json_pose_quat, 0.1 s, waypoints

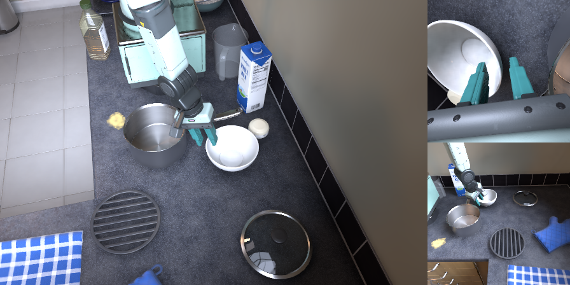R 366 64 75, 14 28 -95, -43 -85 -31, 34. Camera 975 -74 884, -58 15 -80, 24 97 1
{"arm": {"position": [0.366, 0.064, 0.075], "rotation": [0.153, -0.960, 0.230, -0.034], "gripper": 0.034}}

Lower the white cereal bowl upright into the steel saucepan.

{"arm": {"position": [0.369, 0.068, 0.063], "rotation": [0.153, -0.960, 0.230, -0.035]}}
